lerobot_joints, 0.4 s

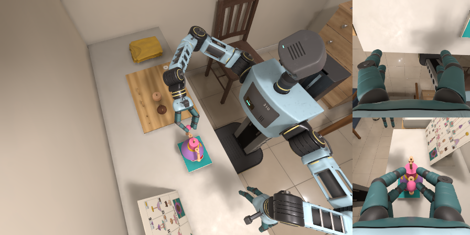R joints 116 45 -100 97 -36 56 -136, 477 -18 269, 2 79 -61, 100 -2 0, 19, tips 19 -17 131, 19 17 131, -19 18 131, -19 -18 131. L joints 123 80 -95 113 -73 113 -54, 377 362 211, 0 0 -100, 0 -100 0, 112, tips 19 66 131, 19 -66 131, -19 -66 131, -19 66 131. Torso joints 581. Base. Camera 635 244 945, -16 -43 -89, -92 39 -2
{"right_j1.pos": 116.3, "right_j2.pos": 45.4, "right_j3.pos": -99.6, "right_j4.pos": 97.3, "right_j5.pos": -35.8, "right_j6.pos": 56.4, "right_j7.pos": -135.9, "right_grip.pos": 17, "right_thumb_x.pos": 18.6, "right_thumb_y.pos": -17.2, "right_thumb_z.pos": 131.2, "right_index_x.pos": 18.6, "right_index_y.pos": 17.5, "right_index_z.pos": 131.1, "right_middle_x.pos": -18.6, "right_middle_y.pos": 17.6, "right_middle_z.pos": 131.2, "right_ring_x.pos": -18.6, "right_ring_y.pos": -17.6, "right_ring_z.pos": 131.2, "left_j1.pos": 123.0, "left_j2.pos": 80.2, "left_j3.pos": -95.1, "left_j4.pos": 113.0, "left_j5.pos": -73.4, "left_j6.pos": 112.7, "left_j7.pos": -54.2, "left_grip.pos": 100, "left_thumb_x.pos": 18.6, "left_thumb_y.pos": 66.1, "left_thumb_z.pos": 131.0, "left_index_x.pos": 18.6, "left_index_y.pos": -66.1, "left_index_z.pos": 131.0, "left_middle_x.pos": -18.6, "left_middle_y.pos": -66.1, "left_middle_z.pos": 131.0, "left_ring_x.pos": -18.6, "left_ring_y.pos": 66.1, "left_ring_z.pos": 131.0, "t1.pos": 580.6, "forward.pos": 0.0, "left.pos": 0.0, "turn_left.pos": 0.0}

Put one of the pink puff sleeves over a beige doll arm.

{"right_j1.pos": 115.7, "right_j2.pos": 41.7, "right_j3.pos": -99.5, "right_j4.pos": 96.8, "right_j5.pos": -36.8, "right_j6.pos": 53.5, "right_j7.pos": -133.9, "right_grip.pos": 17, "right_thumb_x.pos": 18.6, "right_thumb_y.pos": -18.1, "right_thumb_z.pos": 131.5, "right_index_x.pos": 18.6, "right_index_y.pos": 17.3, "right_index_z.pos": 131.3, "right_middle_x.pos": -18.6, "right_middle_y.pos": 12.9, "right_middle_z.pos": 129.1, "right_ring_x.pos": -18.6, "right_ring_y.pos": -12.6, "right_ring_z.pos": 129.7, "left_j1.pos": 123.0, "left_j2.pos": 80.2, "left_j3.pos": -95.1, "left_j4.pos": 113.0, "left_j5.pos": -73.4, "left_j6.pos": 112.7, "left_j7.pos": -54.1, "left_grip.pos": 100, "left_thumb_x.pos": 18.6, "left_thumb_y.pos": 66.1, "left_thumb_z.pos": 131.0, "left_index_x.pos": 18.6, "left_index_y.pos": -66.1, "left_index_z.pos": 131.0, "left_middle_x.pos": -18.6, "left_middle_y.pos": -66.1, "left_middle_z.pos": 131.0, "left_ring_x.pos": -18.6, "left_ring_y.pos": 66.1, "left_ring_z.pos": 131.0, "t1.pos": 580.6, "forward.pos": -0.1, "left.pos": -0.1, "turn_left.pos": 0.0}
